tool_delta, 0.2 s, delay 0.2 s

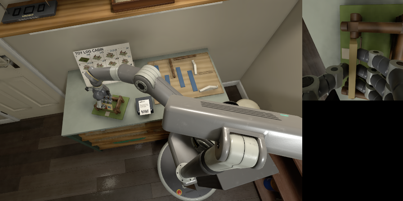R -408 1027 497, -6 97 -23, 25 24 94, 7, tips 0 -16 175, 30 13 178, 0 14 178, -30 14 178. Base. Camera 1137, -7 89 45, 100 7 0

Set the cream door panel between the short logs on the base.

R497501506500505499493t500515493i500489496m500491496r500489495 B500500500
